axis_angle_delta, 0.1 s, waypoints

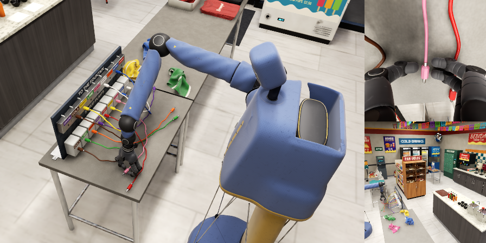R 672 58 2, 3 6 -100, -97 26 -1, 25, tips 0 -25 159, 15 21 159, -15 23 160. Base. Camera 150 1082 1547, 16 -69 -71, -95 -30 8

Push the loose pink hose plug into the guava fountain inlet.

position: 0.0 0.0 -0.1; rotation: 0.84 -0.49 0.22 0.1; gripper: 1.6; thumb: 0.0 0.5 0.0; index: 0.0 -0.4 0.1; middle: 0.0 -0.5 0.0
base: 0.0 0.0 0.0
